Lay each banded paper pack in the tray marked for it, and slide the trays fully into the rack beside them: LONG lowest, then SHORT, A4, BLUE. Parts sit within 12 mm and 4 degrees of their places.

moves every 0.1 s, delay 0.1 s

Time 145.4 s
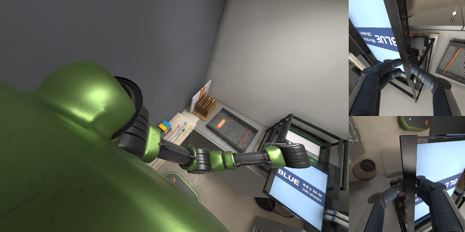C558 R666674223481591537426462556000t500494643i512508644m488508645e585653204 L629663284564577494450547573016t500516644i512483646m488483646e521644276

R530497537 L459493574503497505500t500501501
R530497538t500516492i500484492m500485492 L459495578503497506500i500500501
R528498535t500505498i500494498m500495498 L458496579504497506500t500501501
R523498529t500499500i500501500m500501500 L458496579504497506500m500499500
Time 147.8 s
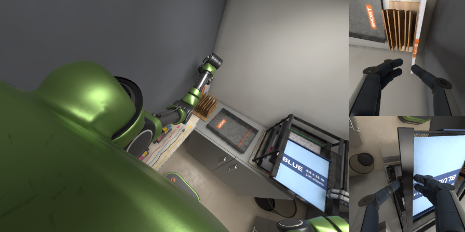C558 R682671239481591537426462555030t500476645i512523646m488523647e600643210 L557656426532593520427510568017t500518645i512483646m488483646e505630335

hold
hold
hold
hold
R500486497
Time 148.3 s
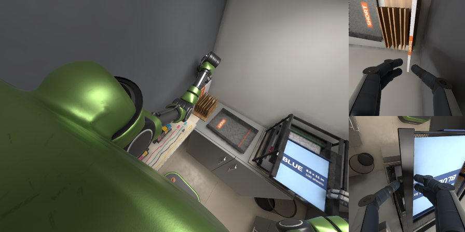C558 R682671239481591537426462555030t500476645i512523646m488523647e600643210 L556656427531593521427510568017t500518645i512483646m488483646e505629336

R498475492
R487474479500500498500
R472484465501500497500
R457497452501500496500
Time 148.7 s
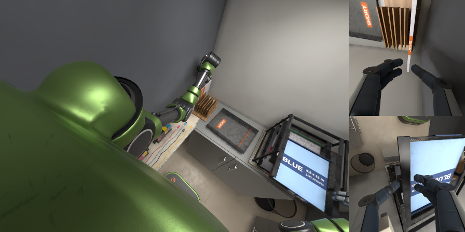C558 R681665236482591537426463556030t500476645i512523646m488523647e600642210 L556656427531593521427510568017t500518645i512483646m488483646e505629335

R448506447502501495500
R443514451500501494500
R444520463498502492500
R452526486495502490500
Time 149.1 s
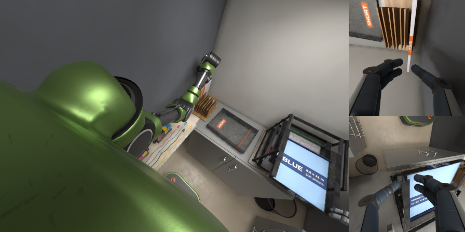C558 R666667221488592539424467556030t500476645i512523646m488523647e587652203 L556656427532593521427510568017t500518645i512483646m488483646e505629336

R464529507493502490500
R481523521494502492500
R497515525496501495500
R513507528499501496500
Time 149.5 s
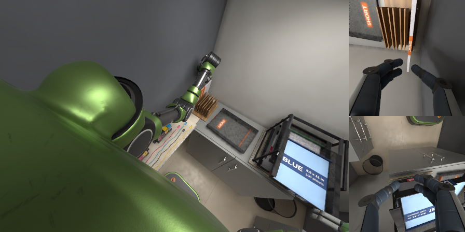C558 R656675222498594533423478559030t500476645i512523646m488523647e569659202 L556656427532593521427510568017t500518645i512483646m488483646e505629336

R523503531502500497500
R531501536504500496500
R535500541505500496500m500501500
R535500543505500495500
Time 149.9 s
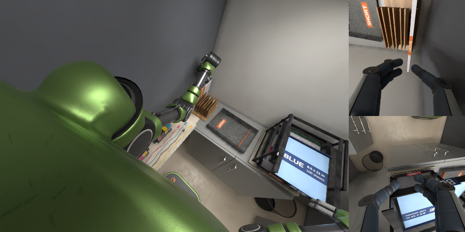C558 R664676234502594535422480559029t500476645i512523646m488522646e573658206 L556656428532593521427510568017t500518645i512483646m488483646e505629336

R533500541505500496500
R528500534
R522499526
R516499519501501498500m500501500
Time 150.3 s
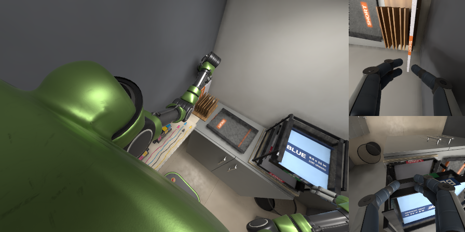C558 R673677244505592538421480558029t500476645i512523646m488523646e579655209 L556656427531593521427510568017t500518645i512483646m488483646e505629335

R512499515
R508499510m500501501
hold
hold
